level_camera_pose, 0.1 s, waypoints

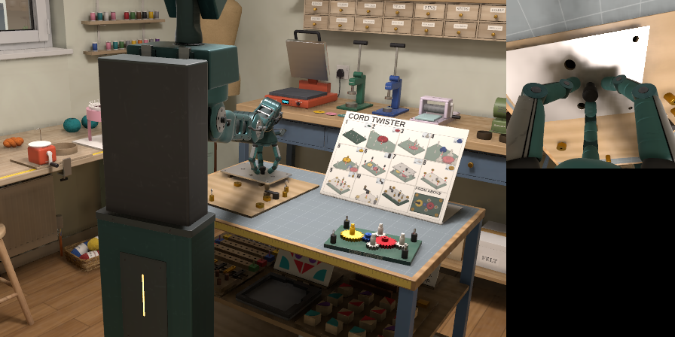R 49 604 1976, 0 100 0, 23 0 -97, 35, tips 0 -25 152, 22 13 152, -23 13 153. Base. Camera 651, 1 29 96, 100 -2 0
R512651744500600500523500403035t500500500i500500500m500500500 B500500500

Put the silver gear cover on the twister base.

R512652744501600500523500403031t500503500i498499500m503498500
